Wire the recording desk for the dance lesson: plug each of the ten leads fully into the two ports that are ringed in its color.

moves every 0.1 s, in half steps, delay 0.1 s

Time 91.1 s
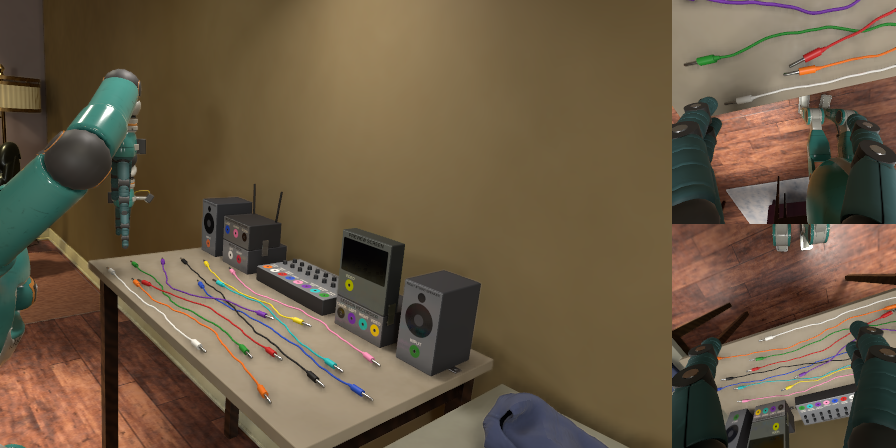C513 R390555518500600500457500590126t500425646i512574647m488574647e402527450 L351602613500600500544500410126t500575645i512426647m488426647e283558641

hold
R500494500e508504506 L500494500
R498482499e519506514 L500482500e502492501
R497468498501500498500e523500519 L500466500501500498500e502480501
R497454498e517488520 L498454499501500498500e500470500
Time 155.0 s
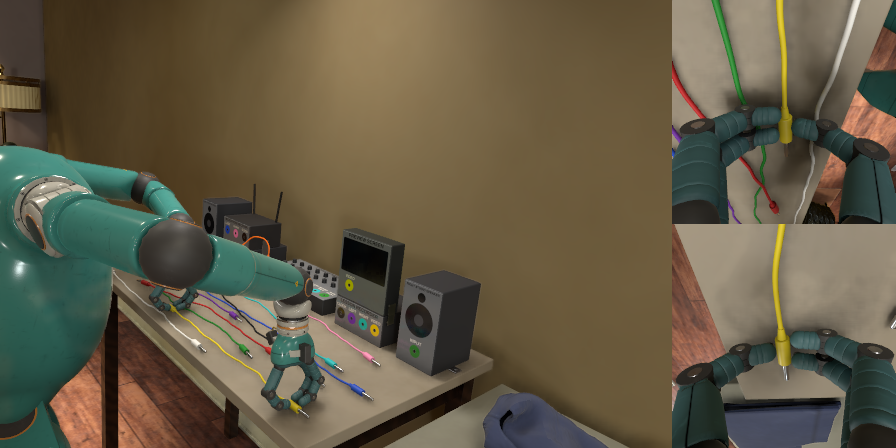C513 R492637467508599491575500566013t500484629i512514630m488514630e452550413 L405636566492599510426500433009t500516630i512489630m488489632e364566618

Rt500499500i500501500m500501500 Lt500501499m500496499
Rt500501500i500499500
Rt500501500
L500498500
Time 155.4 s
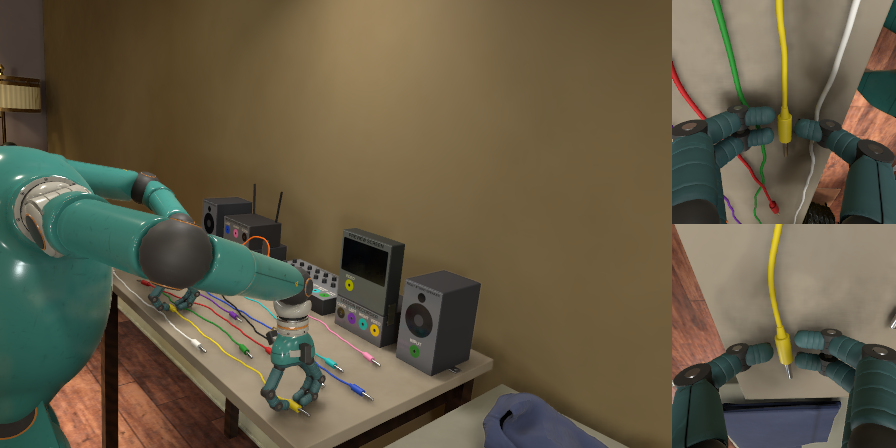C513 R492637467508599491575500566018t500482629i512517630m488517630e452550413 L405636566492599510426500433018t500518630i512484630m488483631e364566618

R500494500 L500494500
R500486500 L500486500
R500474500 L500474500497500500500
R500466497 L499466502
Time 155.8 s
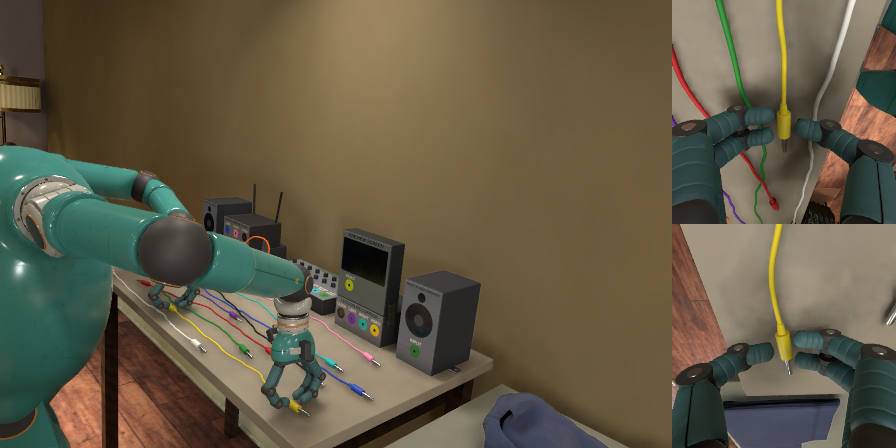C513 R492635467508599491575500566018t500482630i512517630m488517630e452549413 L405634565492599510426500433018t500518629i512484630m488483631e364566619

R500462497 L499462502
R500464500 L500464503
R502474501501500498500 L500474500500502500500
R501484498 L500484500
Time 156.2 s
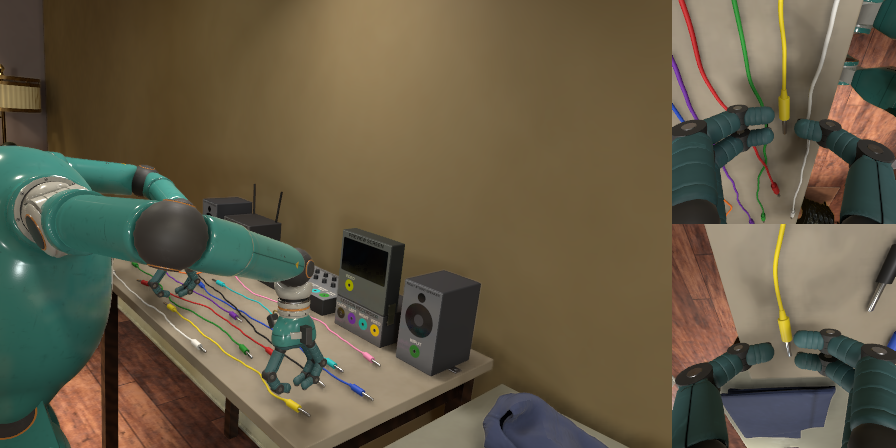C513 R492627467508599491575500566018t500482630i512517630m488517630e451544413 L404626566492599509426500433018t500518629i512484630m488483631e363562620

R500492500500500500500 L500492500
hold
hold
R500500500 L499498502t500498500m500501499
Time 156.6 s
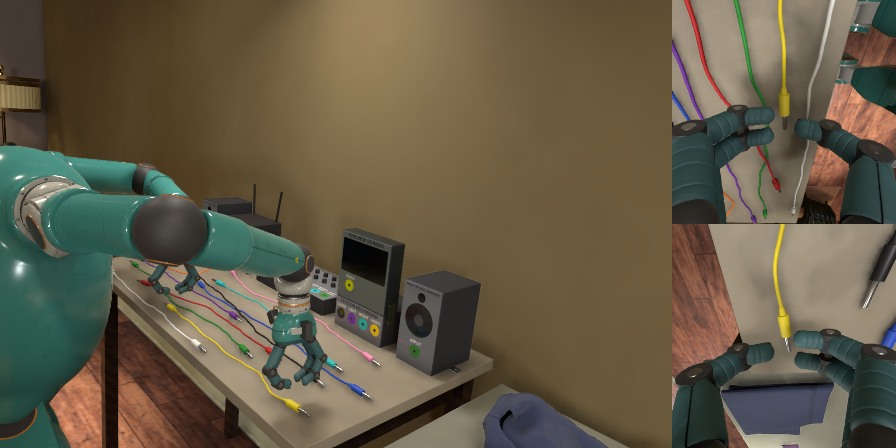C513 R492626467508599491575500566018t500482630i512517630m488517630e450542412 L404624566492599509425500434018t500518629i512484630m488483631e363560620

R495494503t500501499i500499500m500499500 L495492506t500497499i500501500m500502499
R489484509t500505497i500496498m500496498 L488484511t500495498i500502499m500503498
R482470518t500501499i500499500m500499500 L476470522t500499500i500501500m500501500e475472520
R471460528t500505498i500496499m500496499 L463462534t500497499i500502499m500502499
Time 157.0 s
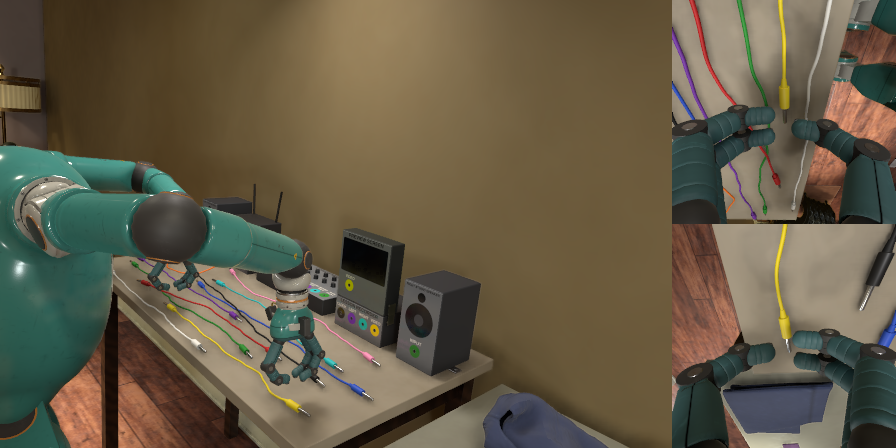C513 R491624469508599491575500566014t500485628i512515630m488515629e450541412 L402622567492599509425500434013t500515628i512484630m488485630e362559621

R457462537t500500501i500500501m500500501 L450462549500498500500t500495498i500504499m500504499
R447470547t500504499i500497499m500497499 L438472557t500501501i500500501m500500501
R440482554t500498502i500501501m500501501 L431482565
R438492557500498500500 L427492567t500504502
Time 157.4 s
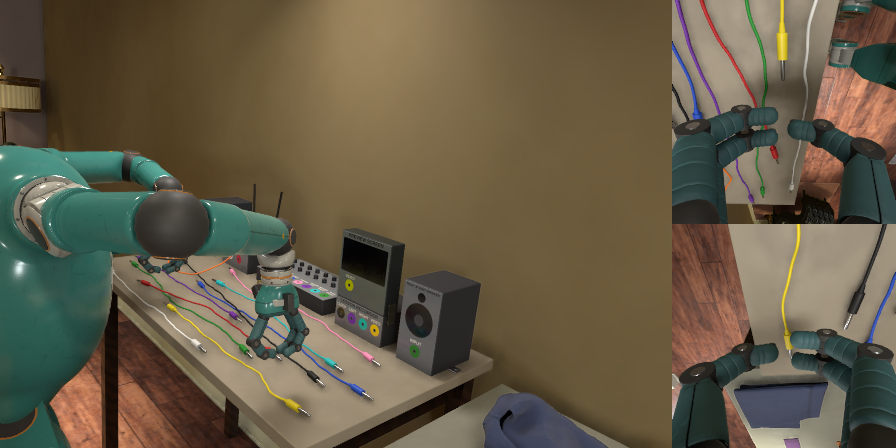C513 R481616477509599491575499567010t500487628i512513630m488514629e450540413 L391615578492599509426500433009t500513628i512486630m488487630e349553629

R436498559i500502501 L426498568
R435498560e533548539 L426500568
R435498560e535550546 L426500568500498503500
R435496560 L426498568
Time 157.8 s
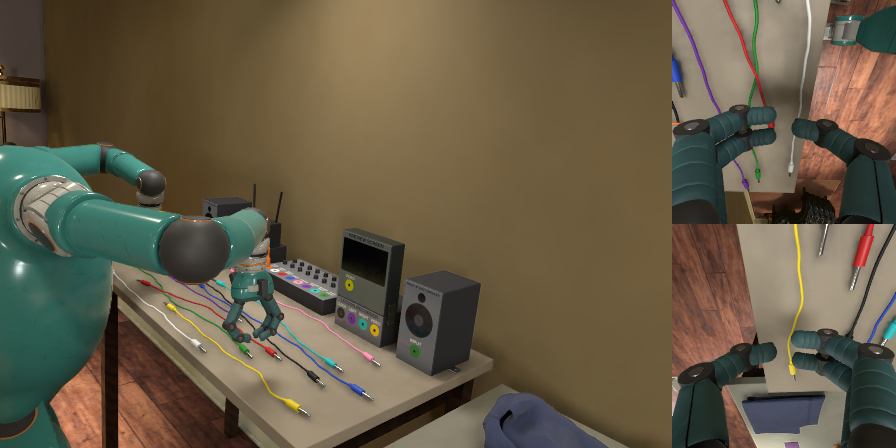C513 R467615490509599491574499567013t500485630i512515630m488515630e456550419 L375614593492599509426500433013t500516629i512485631m488486631e326549637

R435500560 L426500568
R435498560 L426498568
R436504559e530544579 L426504568
R438512557e527526582 L428510565
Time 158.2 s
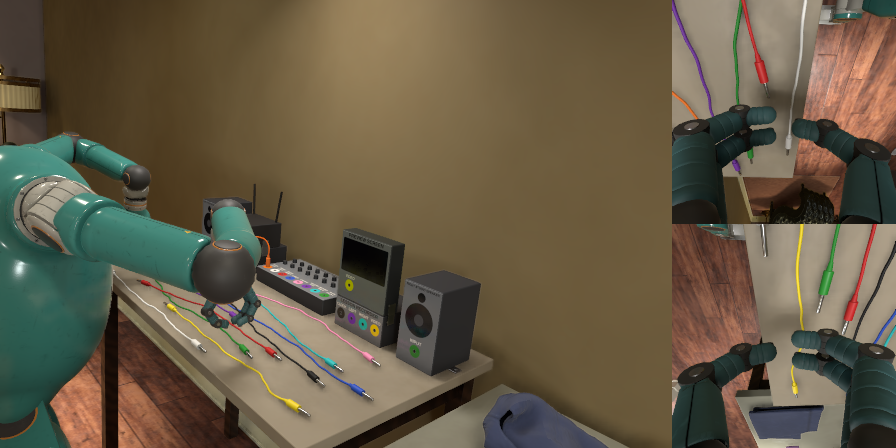C513 R453615503509599491574500567013t500484630i512515630m488515630e464561433 L359614608492599509426500433013t500516629i512485631m488485631e300544636

R440524554502498501500e523514580 L431524562
R446536551e516520574 L438536557499500502500
R454544542 L444542550
R463542534e501530554 L454540542
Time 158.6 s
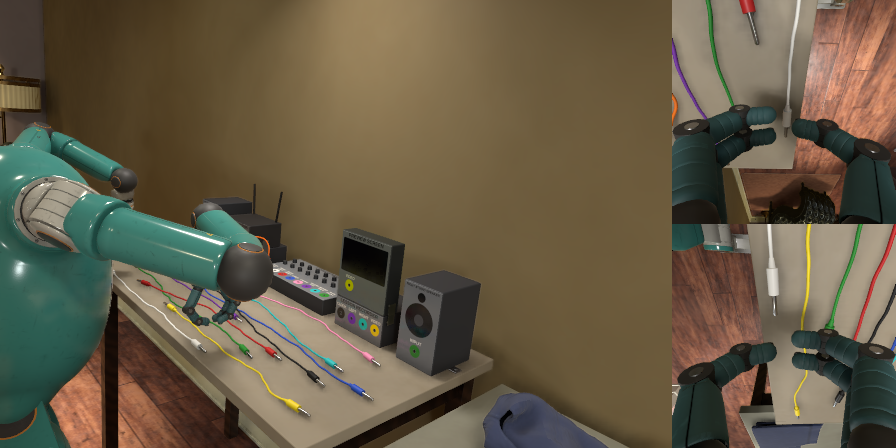C513 R440621514509599491573500568013t500484630i512515630m488515630e469567451 L345620622492599508426500433013t500516629i512485631m488485631e281538630

R474532525e501514538 L468534528
R484518515e502500523 L482520518
R492508506 L491508508
hold
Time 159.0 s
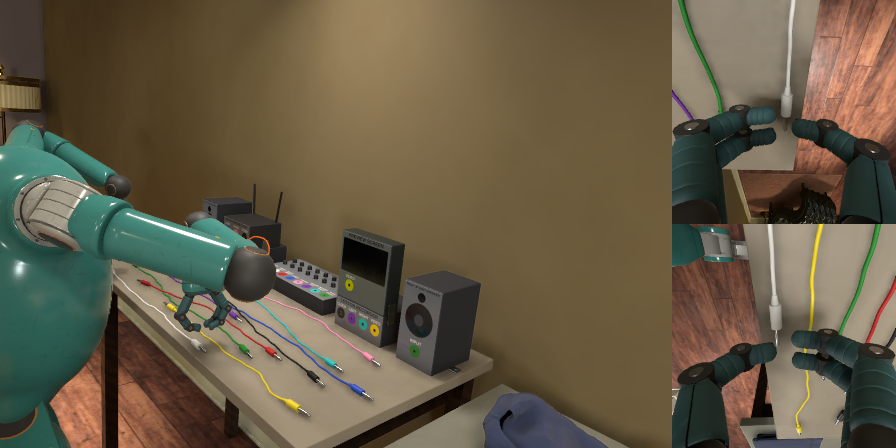C513 R435627519509599491573500568013t500484630i512515630m488515630e469571459 L339626628492599509426500433013t500516629i512485631m488485631e275537627

hold
hold
hold
R497506503 L501508498
R490514505500502500500 L503516497
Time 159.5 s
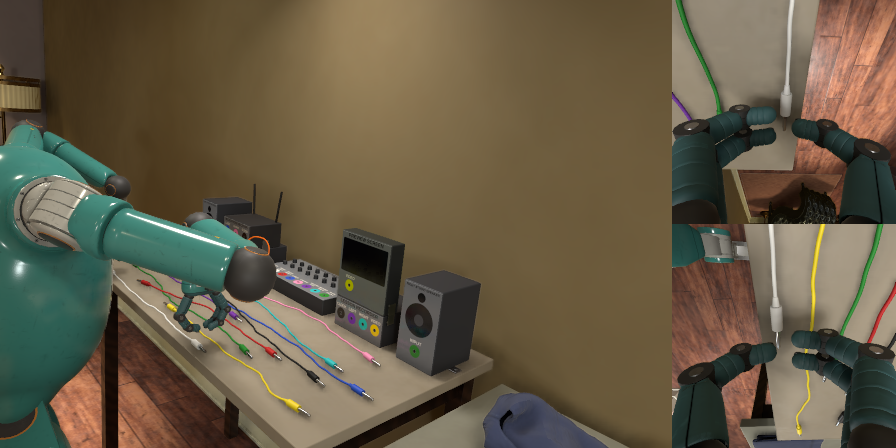C513 R435627519508599491573500568013t500484630i512515630m488515630e469571460 L339626628492599509426500433013t500516629i512485631m488485631e275537627

R484524510 L503526497
R480530511500504500500 L503534497
R482534508 L503536497
R489532504 L500532497
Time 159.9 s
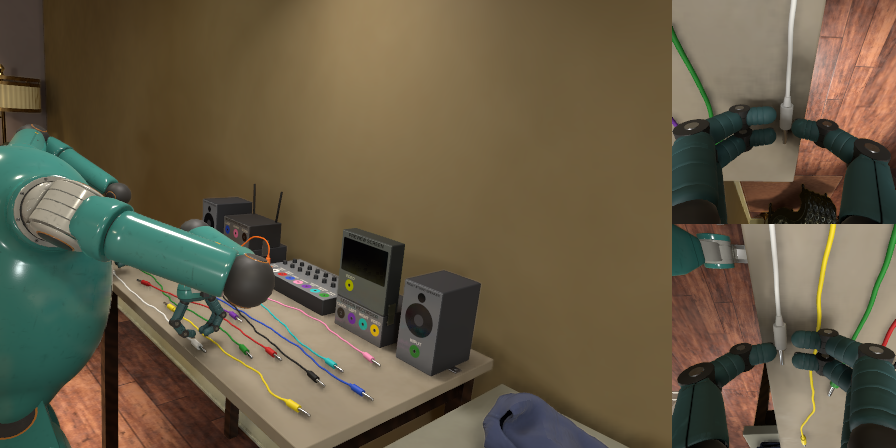C513 R431632521508599491575500566013t500484630i512515630m488515630e468575463 L339632627492599509426500432013t500516629i512485631m488485631e277540628

R497528500 L500526497
R500522500 L501520498
R500514500 L500512500
R502508501 L502506501
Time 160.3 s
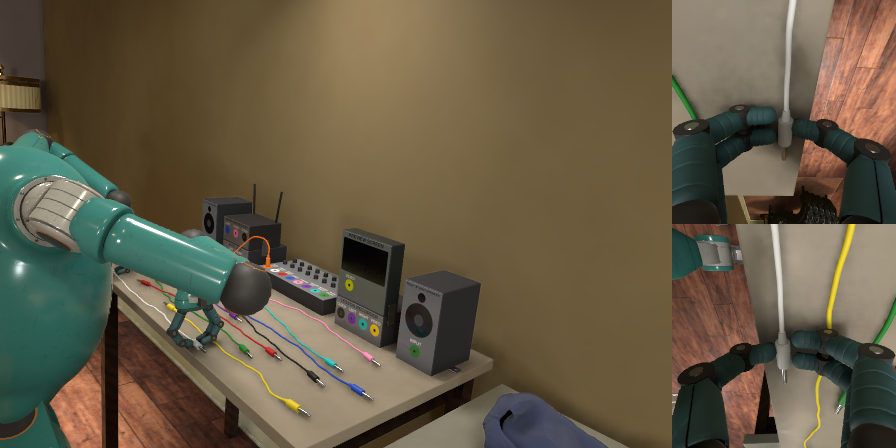C513 R431638521508599491575500566013t500484630i512515630m488515630e467579463 L339637627492599509426500432013t500516629i512485630m488485631e279543630

L500506500
hold
Ri500501502
Li500498503
Rt500504500i500498502m500496500 Lt500495500i500502502m500504500
Ri500497501 Li500503502m500505500
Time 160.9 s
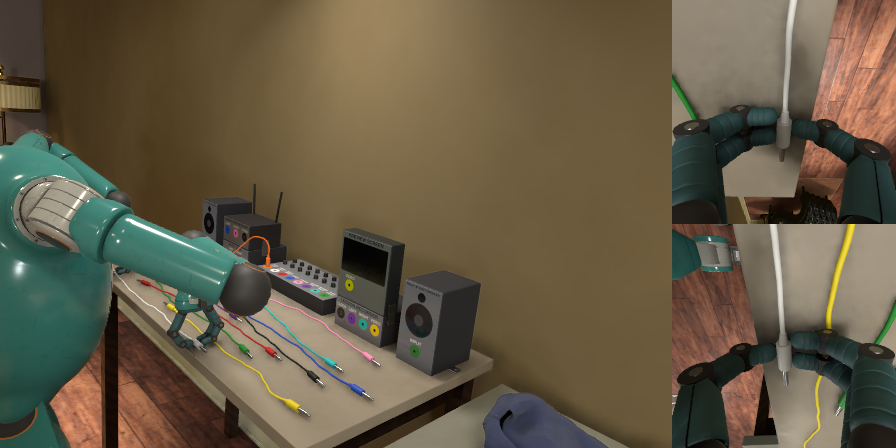C513 R431638521508599491575500566013t500484629i512514629m488515630e467579463 L340638627492599509426500432013t500516629i512486629m488485631e279544630

Rt500502500i500497501m500495500 Lt500495500m500505500
Rt500502499i500499500m500498499 Lt500502500i500503501m500500499
Rt500508495i500494498m500493496 Lt500497498i500501500m500504498
Rt500515490i500489494m500488492 Lt500490493i500506497m500509494
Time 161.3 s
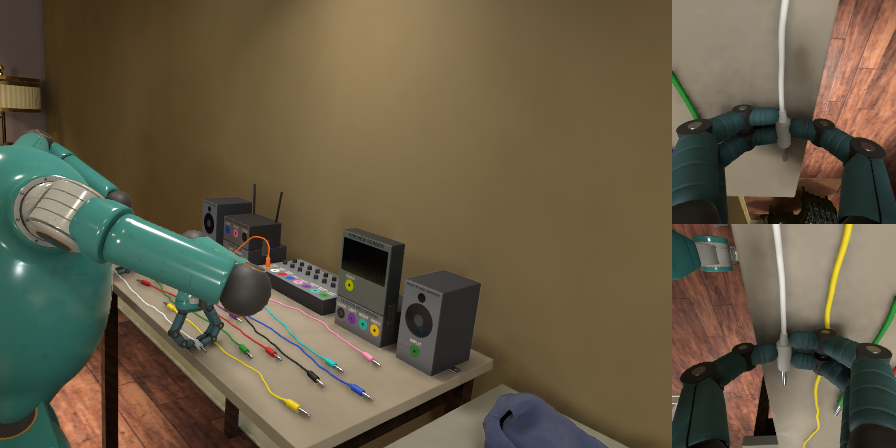C513 R431638521508599492575499566009t500486629i512513629m488513631e467579463 L340637627492599509426501432009t500513630i512488630m488487632e279544630

Rt500516489i500488494m500486492 Lt500484489i500510495m500514492
R497502497i500487494m500486492 Lt500483489i500512494m500515491
Rt500515491
hold
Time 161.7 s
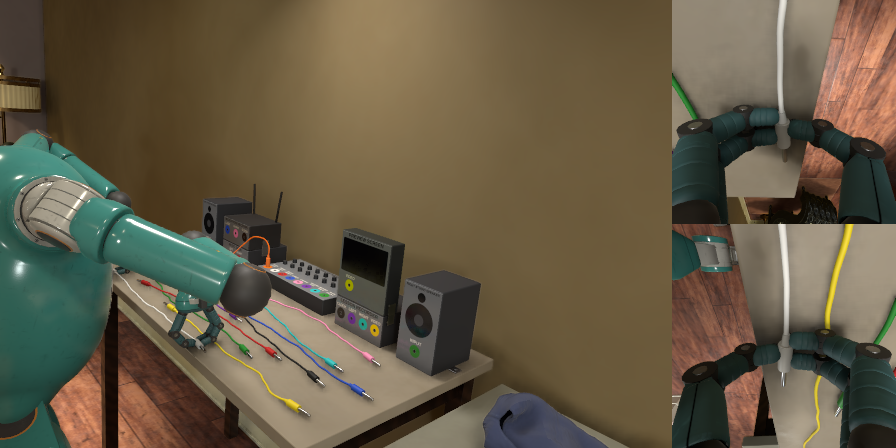C513 R431638521508599492575499566006t500489627i512512628m488512630e467579463 L340638627492599509426500432006t500511628i512489628m488488630e279544630

hold
R497496500 L500496497
R496488505 L502490494
R492474512 L509476492
